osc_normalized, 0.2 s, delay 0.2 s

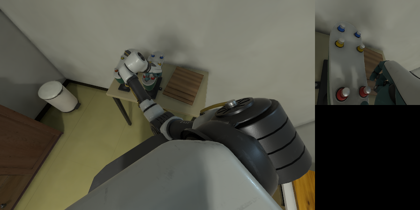R 493 -296 191, 0 0 -100, 15 -99 0, 29, tips 15 17 107, 16 78 107, 6 44 73, -10 40 63, -22 39 58. Base. Head -33 61. Camera 47 -39 785, 40 -26 -88, -54 -84 0

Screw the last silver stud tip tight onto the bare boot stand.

[-0.008, -0.028, 0.142, 0.001, 0.002, 0.150, 0.41, 0.000, 0.000, 0.000, 0.000, 0.000, 0.000, 0.000, 0.000, 0.000, -0.001, 0.000, 0.009, 0.005, 0.003, 0.009, 0.000, 0.000, 0.000, 0.000, 0.000]
